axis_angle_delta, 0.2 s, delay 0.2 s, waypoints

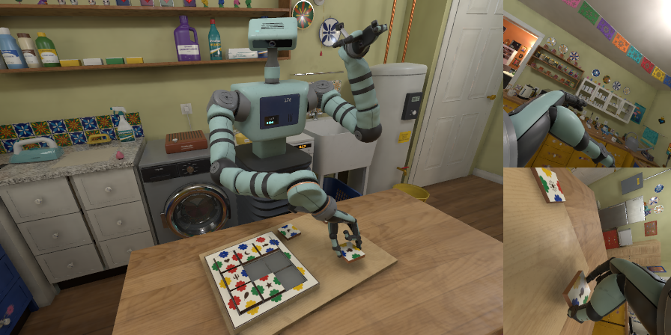R 621 -103 61, 47 -1 -88, 2 100 0, 31, tips 13 9 104, 13 68 106, 5 37 56. L 452 4 548, 32 -94 -10, -91 -28 -30, 81, tips 13 10 103, 18 -89 104, 3 -89 105. Camera 941 -482 487, -85 34 -40, 39 92 -5

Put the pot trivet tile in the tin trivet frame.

right position: -0.3 -2.6 0.9; rotation: 0.06 0.00 -1.00 13.8; gripper: 1.6; thumb: 0.0 1.5 -0.2; index: 0.1 -1.4 -0.2; middle: 0.0 0.0 -0.2
left position: 0.0 0.0 0.0; rotation: -0.34 -0.75 0.57 0.2
